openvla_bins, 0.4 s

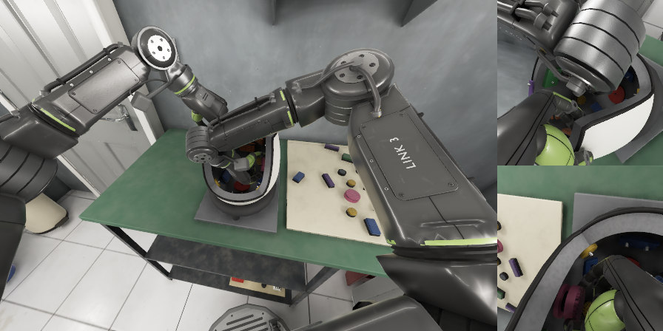R 43 -4 524, 71 -30 64, -3 89 45, 28, tips 14 18 124, 15 76 126, 6 45 63, -10 43 56, -22 42 51. L -104 -93 481, -12 39 91, -95 -32 2, 26, tips 11 -22 124, 26 -63 126, 6 -63 125, -10 -43 56, -22 -41 51. Base. Camera 508, 0 -73 -68

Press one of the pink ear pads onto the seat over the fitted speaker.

134 129 128 128 128 128 34 127 120 130 127 136 130 128 128 128 128 128 128 128 128 128 128 128 128 128 128 128 29 129 127 128 127 130 126 128 128 128 128 128 128 128 128 128 128 128 128
